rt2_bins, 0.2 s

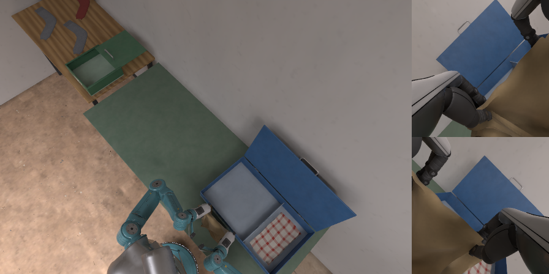R 426 -78 294, 25 3 -97, 96 11 25, 4, tips 16 34 125, 22 52 126, 4 54 125. L 427 95 294, 25 -3 -97, -96 10 -25, 2, tips 15 -31 125, 22 -48 125, 2 -48 126. Base. Camera 216 -39 1827, 29 28 -91, 76 -65 4

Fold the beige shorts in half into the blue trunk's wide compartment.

0 126 128 106 127 140 128 255 128 128 128 128 128 128 128 128 128 125 129 105 129 140 128 255 128 128 128 128 128 128 128 128 128 128 128 128
